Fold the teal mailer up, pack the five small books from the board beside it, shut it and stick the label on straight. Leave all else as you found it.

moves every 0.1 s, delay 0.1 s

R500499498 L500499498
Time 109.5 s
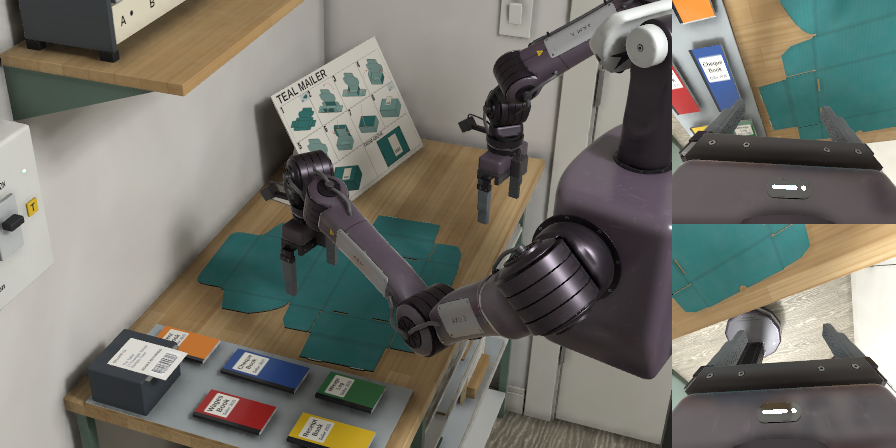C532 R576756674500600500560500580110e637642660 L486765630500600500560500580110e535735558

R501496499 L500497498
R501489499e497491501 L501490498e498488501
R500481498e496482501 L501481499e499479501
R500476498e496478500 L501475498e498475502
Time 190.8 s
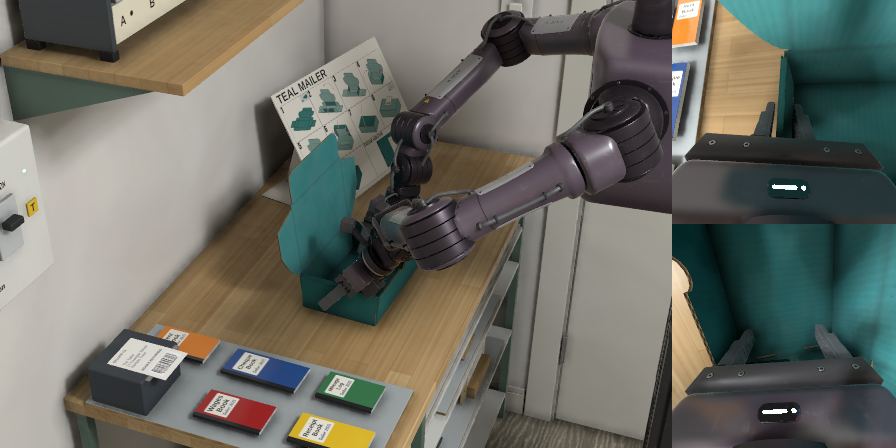C532 R520796689474596494413480545089e586693739 L492793649435575512543522588026e536702568

L500503498
L499503498499500501503
L499504497
L499505497
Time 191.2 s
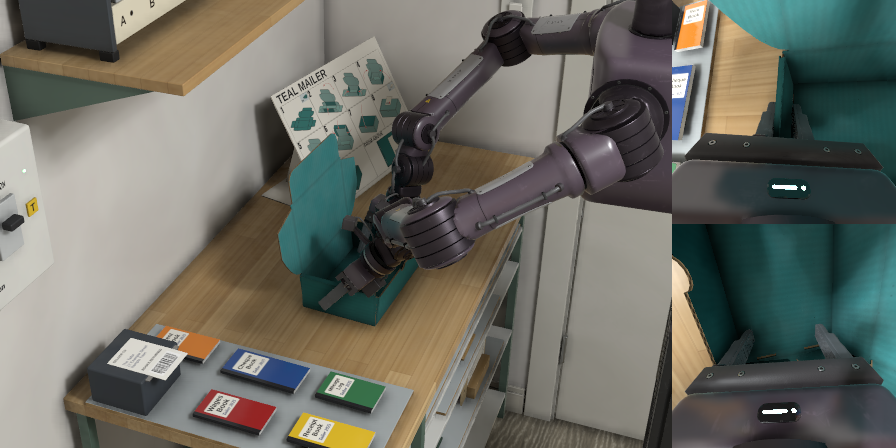C532 R520795689474596494414479546089e586693739 L492793649434574509542526587022e536703570

L499506497
L499509497e499500506
L499511497e499500507
L499513497
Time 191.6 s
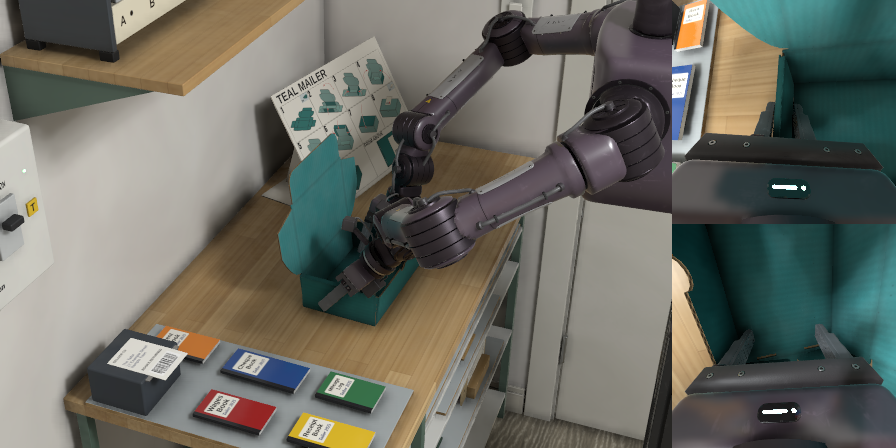C532 R520795689473596494414479546089e586693739 L492793649434575509542527587026e536703571

L499515497
hold
hold
L498513497501500503500
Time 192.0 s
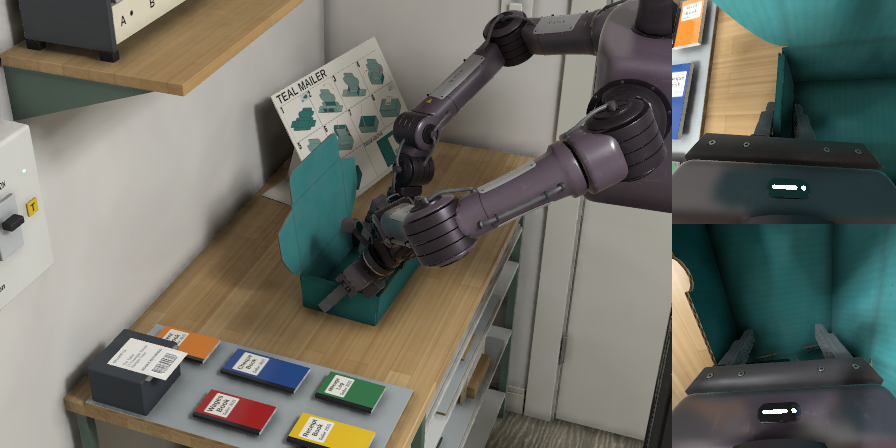C532 R520795689473596494414479546088e586693738 L492794648435576508542527587026e536703571

hold
R505510499
hold
hold
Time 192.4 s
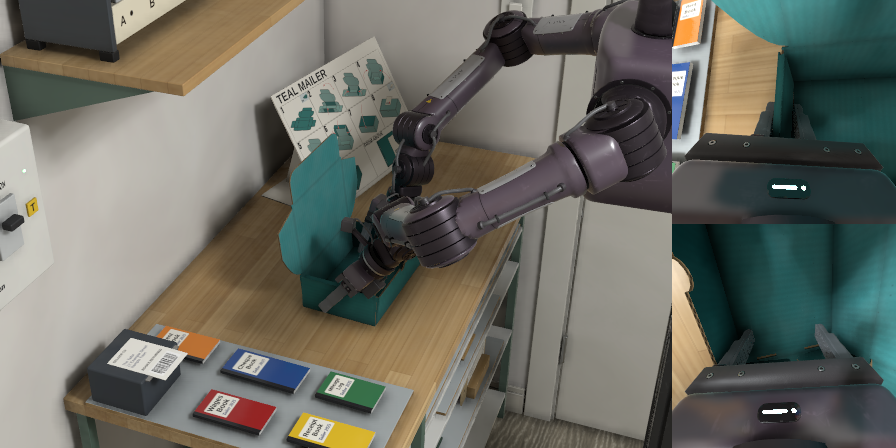C532 R520795689473596494414479546088e586693738 L492794648435576508542527587026e536704571

hold
hold
hold
hold
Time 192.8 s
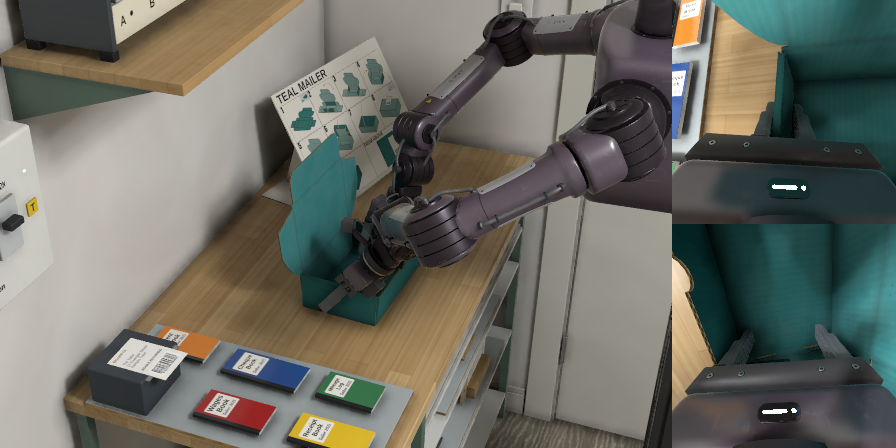C532 R520795689473596494414479546088e586693739 L492794648435576508542527587026e536704571

hold
hold
hold
hold
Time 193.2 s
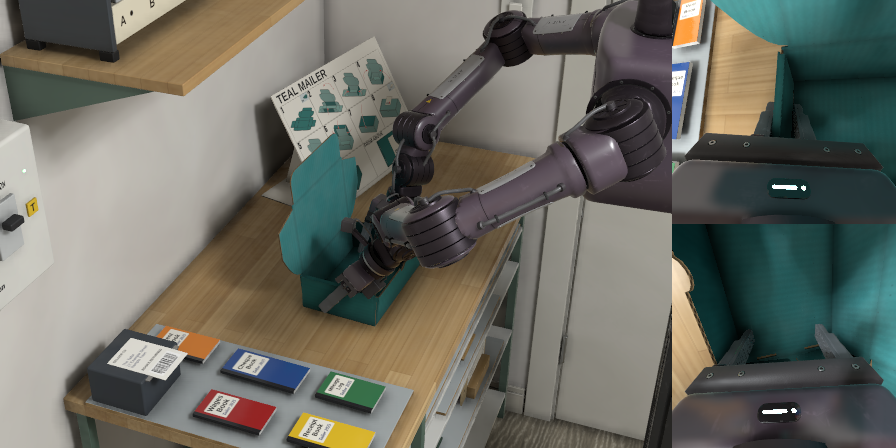C532 R520795689473596494414479546088e586693739 L492794648435576508542527587026e536704571

R503495500502498492487e490493492
R502479501503497485500e480483484
R497460505504498484500e479476483
R499455512505499485500e484474487 L498511497
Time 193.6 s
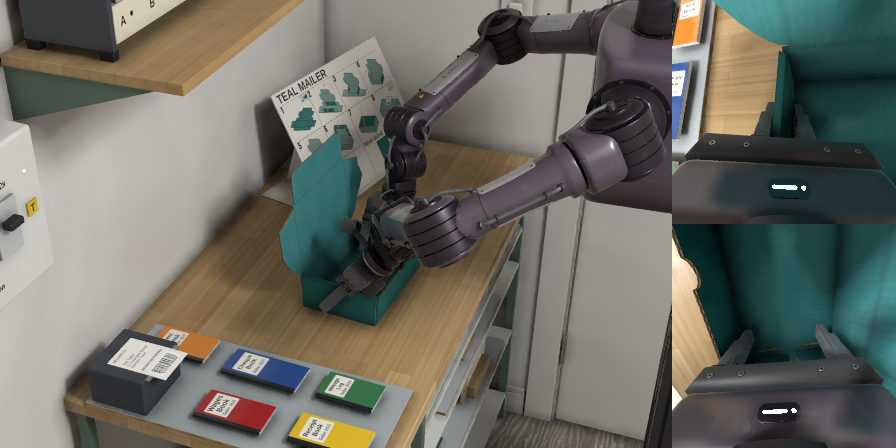C532 R521792689485599495411488543090e582690735 L492795648435576508542527587026e536704571

R505474521504500490500e495483498
R510497526502500495500e505495508
R508508519
R502508507500500499495
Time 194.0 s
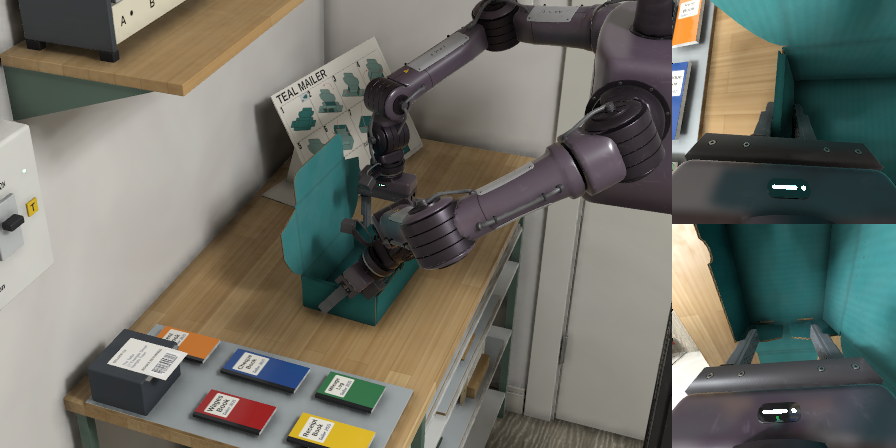C532 R523781697500600500409500542075e579683734 L492795648435576508542527587026e536704571

R499505499
R499505498500500500496
R499507499 L499511497
L499512498
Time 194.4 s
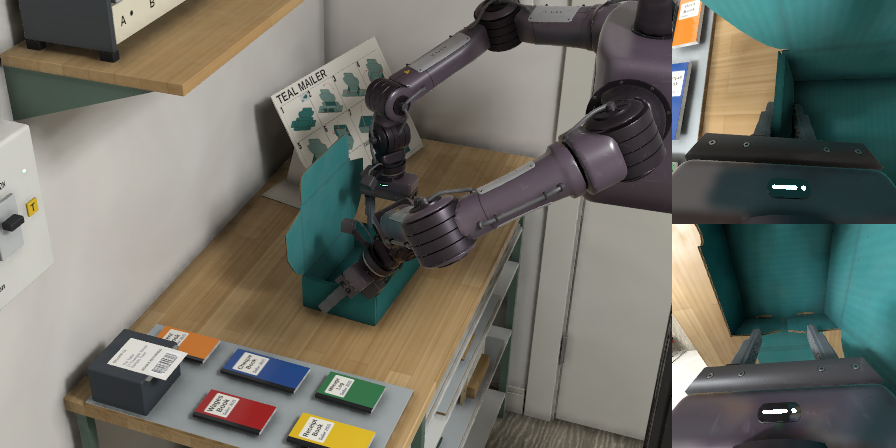C532 R524782699500600500409500542065e580684735 L492795648435576508542527587026e536704571

R500506499
hold
hold
R502496504500508499480
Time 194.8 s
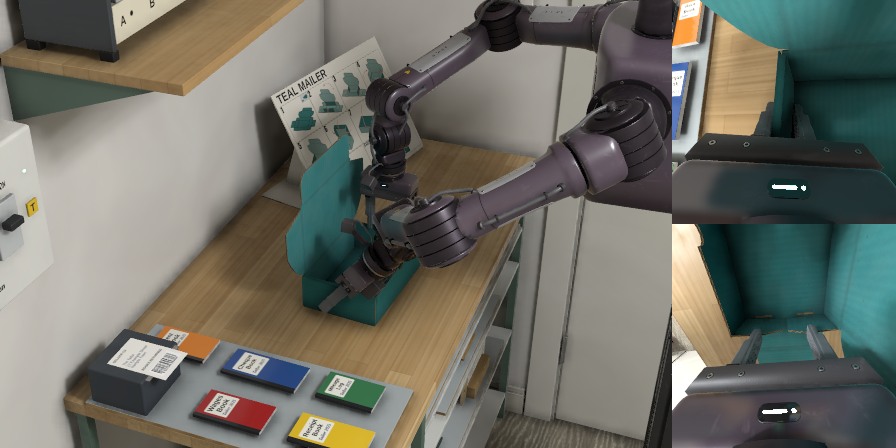C532 R524782699500600500409500542065e580684735 L492795648435576508542527587026e536704572

R505486510500516499500
R506484512500519500500
R506489512500519500500
R506496512500519500500
